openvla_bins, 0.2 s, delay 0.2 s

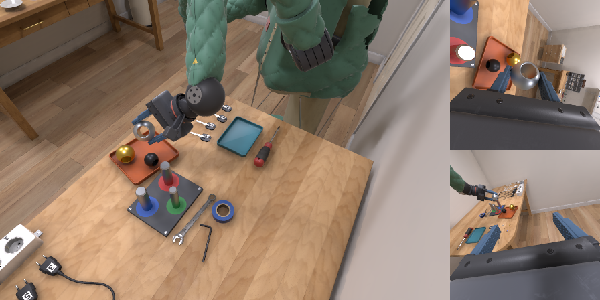R -232 -576 959, -39 84 -37, -92 -32 24, 110. L -209 -51 686, -79 32 51, -53 -77 -34, 55. Camera 694, 4 -61 -79

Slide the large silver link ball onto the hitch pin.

128 128 128 128 128 128 255 139 140 125 77 136 138 105
